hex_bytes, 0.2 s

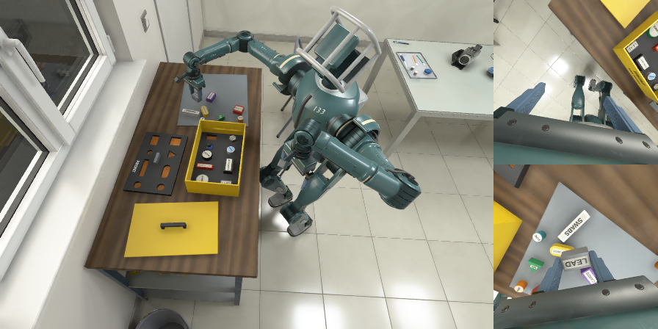R -223 988 1128, 0 100 1, -73 -1 68, 50. L 194 784 518, 0 100 0, -49 0 87, 110. Base. Camera 1107, 3 82 57, 100 -4 0

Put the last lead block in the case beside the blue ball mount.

9015DC79C81081A6349E8800800800800800800000800800800
